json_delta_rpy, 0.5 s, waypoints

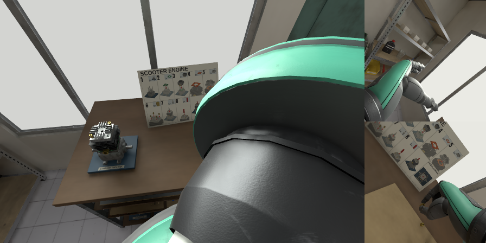R 137 -644 103, 7 -11 -99, 91 -40 11, 0, tips 16 36 124, 16 56 125, 7 45 63, -10 42 56, -22 42 51. L 402 387 519, 63 -77 -9, -78 -61 -14, 96, tips 15 12 123, 21 -106 124, 4 -106 125, -13 -107 122, -28 -104 102. Base. Head -54 48. Camera 47 -65 642, 39 -55 -74, -81 -58 0

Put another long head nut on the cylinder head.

{"right": {"position": {"x": 104.8, "y": 116.1, "z": 113.2}, "rotation": {"roll": -17.7, "pitch": -11.3, "yaw": 6.0}, "thumb": {"thumb_x": 1.5, "thumb_y": 10.1, "thumb_z": -3.1}, "index": {"index_x": 1.7, "index_y": -10.0, "index_z": -3.5}, "middle": {"middle_x": 0.0, "middle_y": -0.9, "middle_z": 0.3}, "ring": {"ring_x": -0.5, "ring_y": -0.5, "ring_z": 0.6}, "little": {"little_x": 0.7, "little_y": -0.8, "little_z": 0.6}}, "left": {"position": {"x": 0.1, "y": 0.3, "z": 0.2}}}
